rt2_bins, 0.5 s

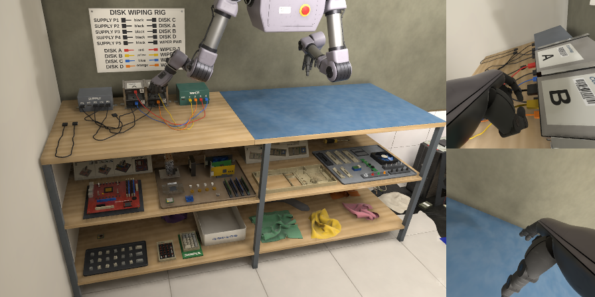R 320 -321 187, 0 0 -100, 94 -34 0, 96, tips 15 -12 123, 26 105 124, 5 106 125, -16 106 122, -40 102 103. L 341 523 91, 22 6 -97, 41 -91 4, 3, tips 15 -33 108, 22 -59 109, 5 -44 71, -11 -40 63, -27 -38 57. Base. Camera -1476 661 736, 85 -24 -47, -25 -97 3

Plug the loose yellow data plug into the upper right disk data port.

0 128 128 128 128 128 128 0 128 128 128 128 128 128 128 128 128 128 128 128 128 128 128 125 129 138 128 128 128 241 128 128 128 128 128 128 128 128 129 128 128 129 128 128 129 128 128 128
